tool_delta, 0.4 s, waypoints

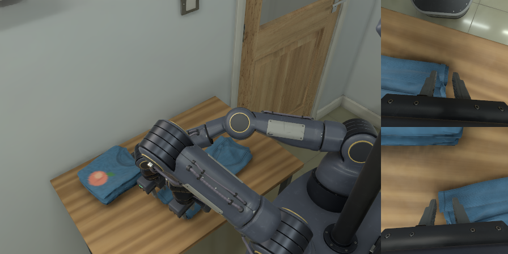R -141 1057 774, 10 99 11, 67 -15 73, 32. L -37 1059 687, 4 99 16, -67 15 -73, 32. Base. Camera 1105, -2 69 72, 100 2 0

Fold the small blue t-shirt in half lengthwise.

R500497530 L501501526 B500500500
